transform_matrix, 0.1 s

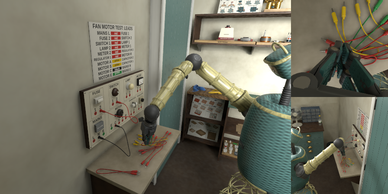R 759 3 868, 17 -23 -96, -81 -59 0, 3. Base. Camera 616 921 1500, 15 -93 -34, -99 -17 2
matrix: 0.566 -0.807 0.167 0.759 -0.773 -0.591 -0.230 0.003 0.284 0.002 -0.959 0.868; gripper: 0.003
base: 0.000 0.000 0.000

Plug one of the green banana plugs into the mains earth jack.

matrix: 0.396 -0.911 0.113 0.748 -0.877 -0.412 -0.246 0.027 0.271 -0.002 -0.963 0.906; gripper: 0.006
